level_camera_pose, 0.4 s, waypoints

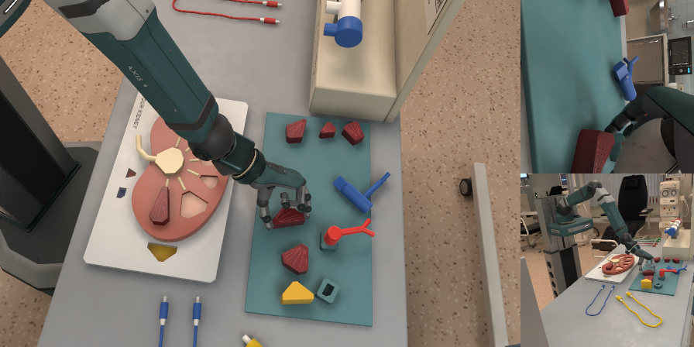R 94 783 293, 18 81 -56, 95 0 31, 38, tips 15 11 125, 15 84 125, 6 45 63. Camera 1664, 5 90 44, 100 -5 0
R523696323518581444595500531038t500500500i500500500m500500500

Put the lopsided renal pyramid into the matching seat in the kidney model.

R523695323518581444595500531046t500494500i500506500
